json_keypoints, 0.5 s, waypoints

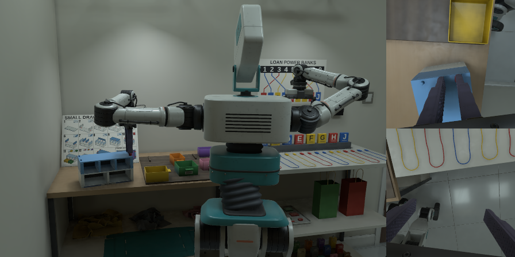R 418 -303 1137, 0 0 -100, 0 -100 0, 128. L 263 526 1010, 1 -1 -100, -89 -46 -1, 21. Base. Camera -1283 133 1416, 98 5 -19, 6 -100 1
{"right": {"points": [417.9, -303.4, 1257.2, 418.2, -229.0, 1137.5, 418.2, -377.0, 1137.0]}, "left": {"points": [261.9, 526.2, 1129.6, 245.1, 516.1, 1009.4, 281.3, 535.0, 1009.7]}, "base": [0.0, 0.0, 0.000]}

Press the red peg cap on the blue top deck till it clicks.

{"right": {"points": [419.6, -300.4, 1258.2, 419.6, -226.4, 1138.2, 419.6, -374.4, 1138.1]}, "left": {"points": [275.6, 518.3, 1138.4, 258.0, 509.1, 1018.3, 294.3, 527.7, 1018.4]}}
